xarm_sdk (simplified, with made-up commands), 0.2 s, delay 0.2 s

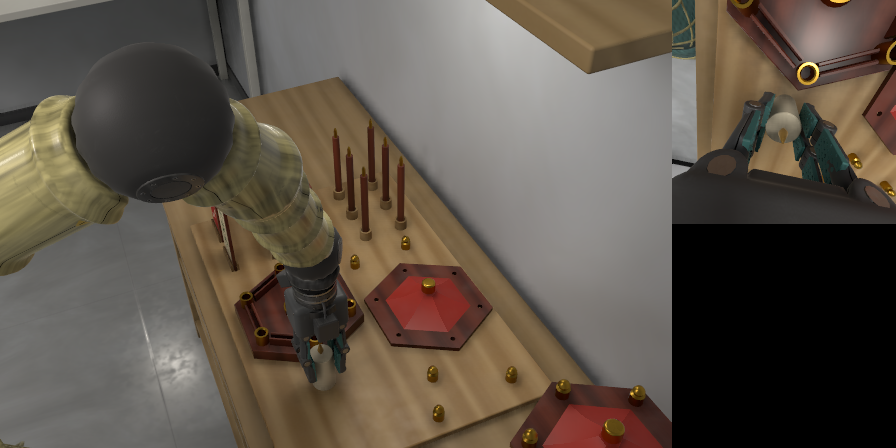R 649 -329 69, 0 -1 -100, 97 -24 0, 35. Base. Camera 274 -974 974, 41 64 -65, 81 -58 -5
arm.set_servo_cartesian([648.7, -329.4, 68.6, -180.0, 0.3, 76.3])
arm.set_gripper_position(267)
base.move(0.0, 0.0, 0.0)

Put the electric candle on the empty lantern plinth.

arm.set_servo_cartesian([648.0, -329.7, 76.6, -180.0, 0.4, 76.3])
arm.set_gripper_position(225)
